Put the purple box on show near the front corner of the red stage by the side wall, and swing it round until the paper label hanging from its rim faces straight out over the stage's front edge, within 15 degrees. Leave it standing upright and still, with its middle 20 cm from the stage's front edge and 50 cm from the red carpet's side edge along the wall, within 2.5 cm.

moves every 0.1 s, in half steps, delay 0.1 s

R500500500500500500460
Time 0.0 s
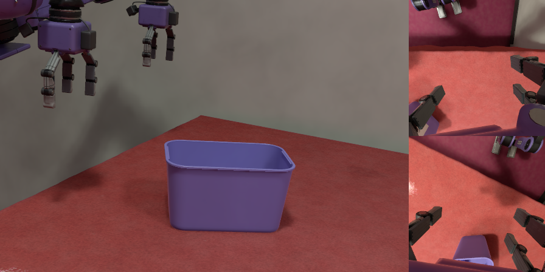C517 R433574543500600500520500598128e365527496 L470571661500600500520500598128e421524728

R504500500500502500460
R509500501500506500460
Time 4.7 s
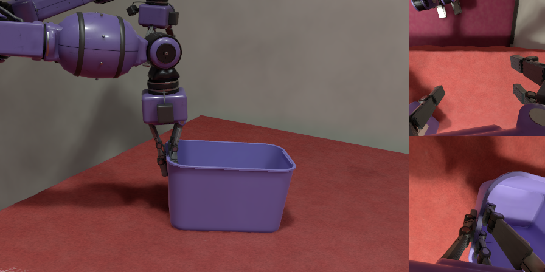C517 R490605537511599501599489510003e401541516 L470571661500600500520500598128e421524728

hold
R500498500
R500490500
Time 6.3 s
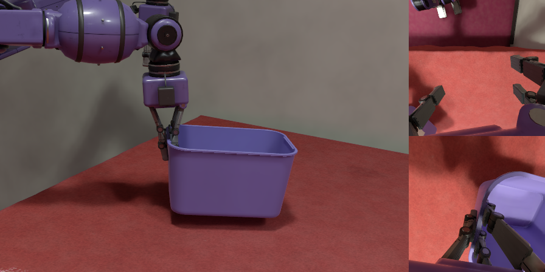C517 R490596538511599501599489511003e401536517 L470571661500600500520500598128e421523728

R500498552501476497500
R499498564501470497500
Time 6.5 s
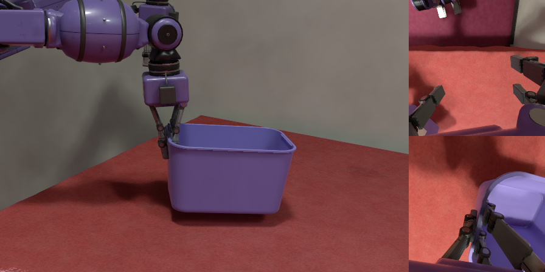C517 R489596540511599501598489514003e402536517 L470571661500600500520500598128e421523728

R497500571499468498500
R498500572499466498500
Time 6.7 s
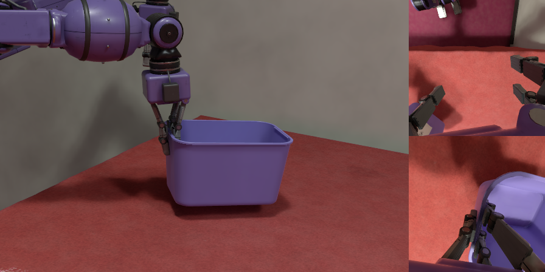C517 R489596548511599503595488527003e403537519 L470571661500600500520500598128e421523728

R499498574501466497500
R498498572502466499500
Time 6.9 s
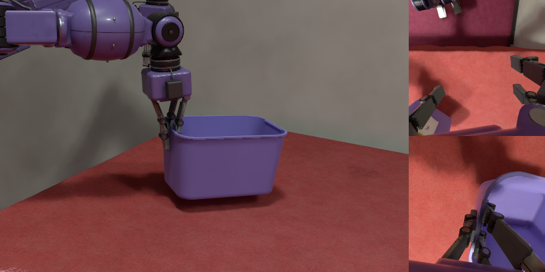C517 R489596556511599504591489540003e405537521 L470571661500600500520500598128e421523728

R499498574502466499500e521494528
R498498572501466497500
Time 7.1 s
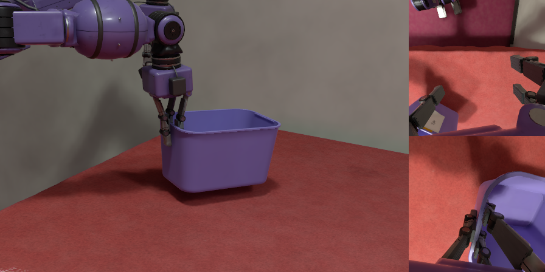C517 R489596563511599505587488548003e407537523 L470571661500600500520500598128e421523728

R496498573501466497500
R498498572501466497500
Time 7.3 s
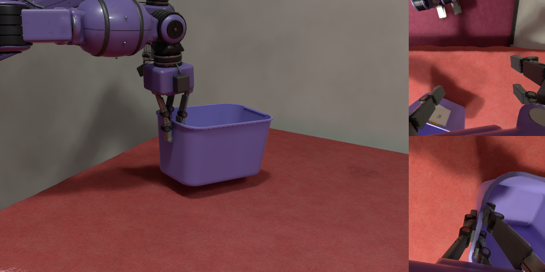C517 R489596572510599507578488562003e409536527 L470571661500600500520500598128e421524728

R498500572502466499500
R499502574502466499500
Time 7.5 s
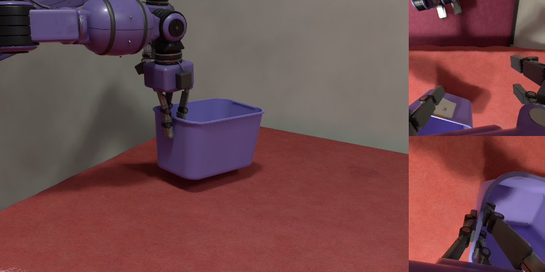C517 R488596579509599508571488570003e412537530 L470571661500600500520500598128e421524728

R498508572502466499500
R499520564501468497500
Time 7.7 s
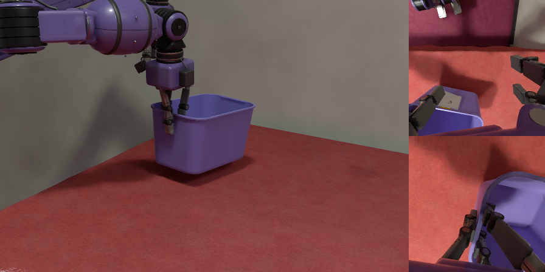C517 R488596589507599510558488580003e415538534 L470571661500600500520500598128e421524728

R498532551501472497500
R498534531502484499500
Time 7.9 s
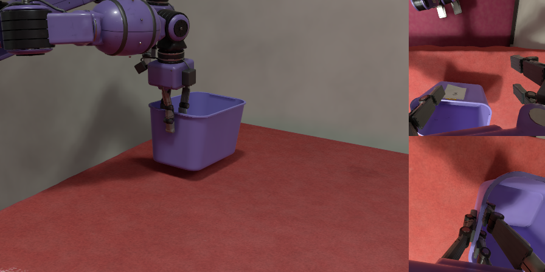C517 R488598596506599510548488587003e417539538 L470571661500600500520500598128e421524728

R500530511
R500520500
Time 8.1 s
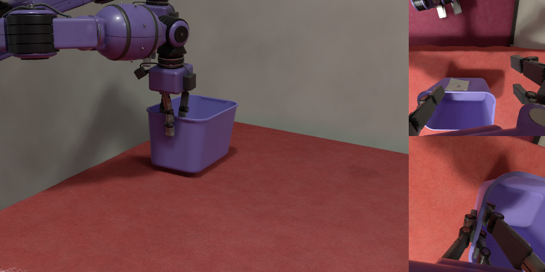C517 R488602600506599511541488590003e418541541 L470571661500600500520500598128e421524728

R500510500
R500502500
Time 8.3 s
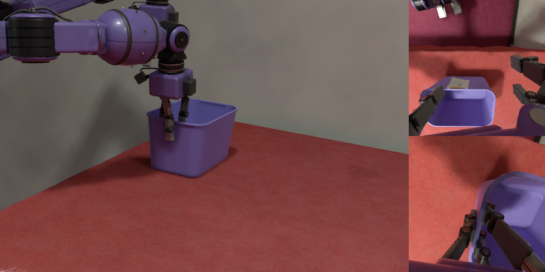C517 R488605600506599511541488590003e419543540 L470571661500600500520500598128e421524728

hold
R500502500
hold
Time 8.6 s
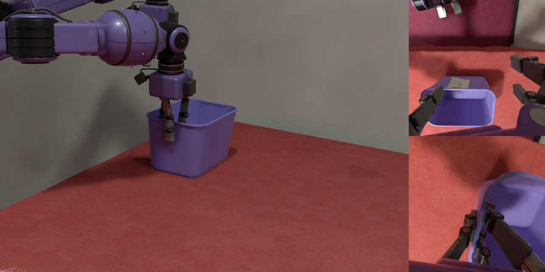C517 R488605600506599511541488590003e419543540 L470571661500600500520500598128e421524728

R500504500500498500524
hold
hold
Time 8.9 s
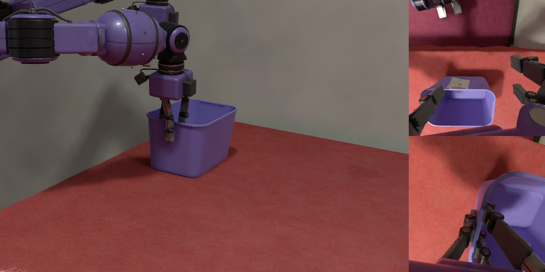C517 R488605600505599511541488590003e419543541 L470571661500600500520500598128e421524728

hold
hold
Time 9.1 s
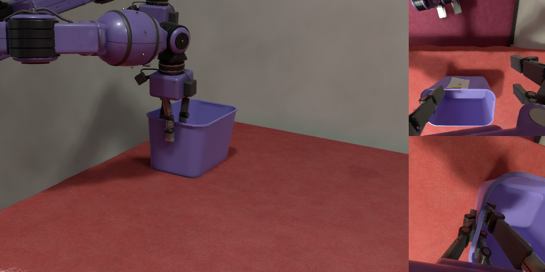C517 R488605600505599511541488591011e419543541 L470571661500600500520500598128e421524728

hold
R500496500500500500540
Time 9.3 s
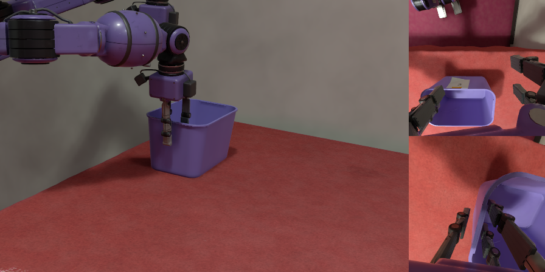C517 R488606600505599511541488591030e419543541 L470571661500600500520500598128e421524728

R499486498500500500540
R498470496500500500540
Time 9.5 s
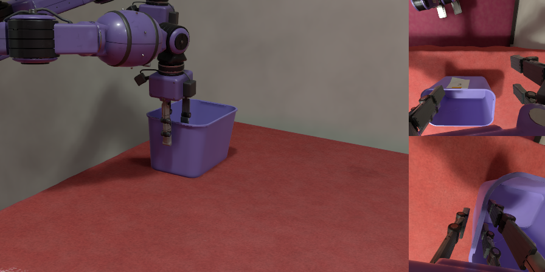C517 R488605600505599511541488591038e419543541 L470571661500600500520500598128e421524728

R498444494500500500526
R495422493e490456498 Le500498500
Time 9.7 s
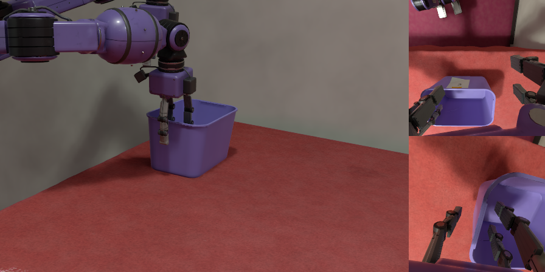C517 R488603599505599511541488591074e418542540 L470571661500600500520500598128e421524728

R490410491
R484410487
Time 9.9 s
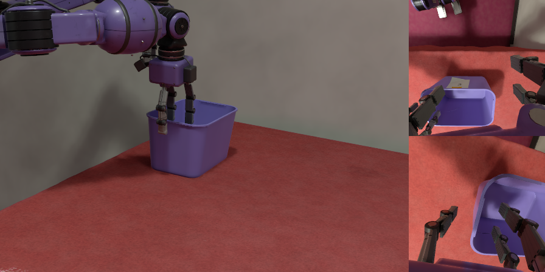C517 R488597599505599511541487590080e418537540 L470571661500600500520500598128e421524728

R469416487
R454424489
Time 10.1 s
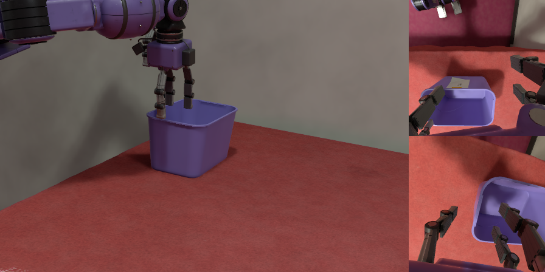C517 R486584597506599511541487591080e416532539 L470571661500600500520500598128e421524728

R446438490
R447454492
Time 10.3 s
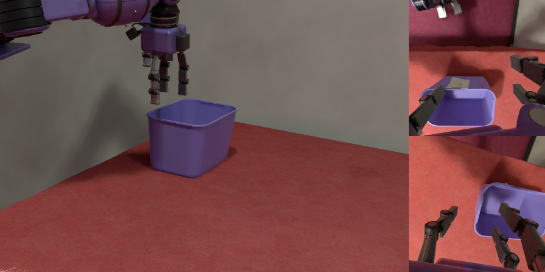C517 R481576596506599511541487591080e413528536 L470571661500600500520500598128e421524728

R460472493
R477486497
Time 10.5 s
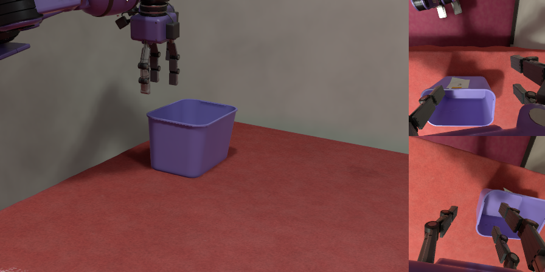C517 R476571596506599511540487591080e410525533 L470571661500600500520500598128e421524728

R489496500
hold
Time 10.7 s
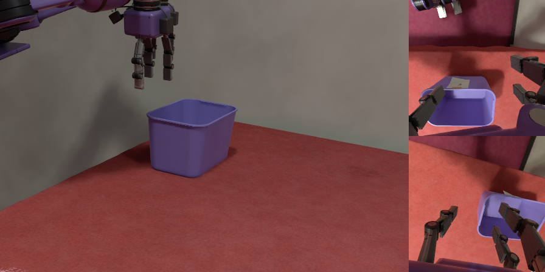C517 R472569595506599511541487591080e409525531 L470571661500600500520500598128e421524728

R500500500
hold
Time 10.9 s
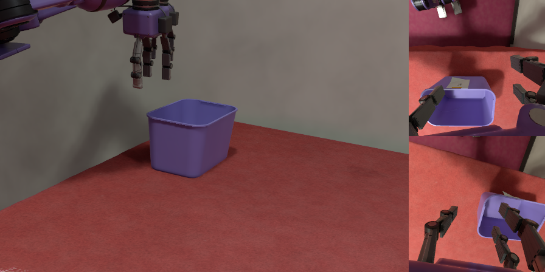C517 R471568595506599511541487591080e409524531 L470571661500600500520500598128e421524728

hold
hold
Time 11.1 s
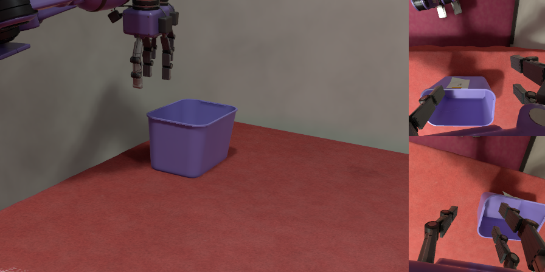C517 R471568595505599511541488591080e409524531 L470571661500600500520500598128e421524728

hold
hold
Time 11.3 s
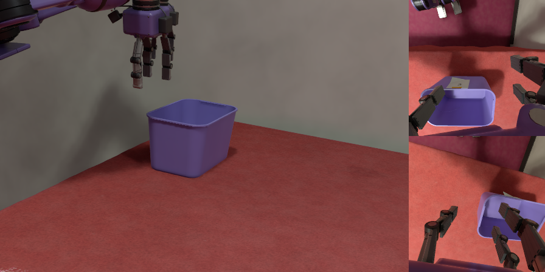C517 R471568595505599511541488591080e409524531 L470571661500600500520500598128e421524728

hold
hold
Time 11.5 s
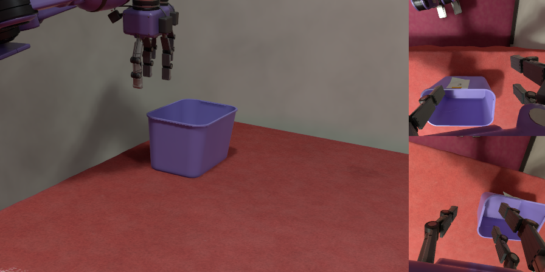C517 R471568595505599511541488591080e409524531 L470571661500600500520500598128e421524728

done
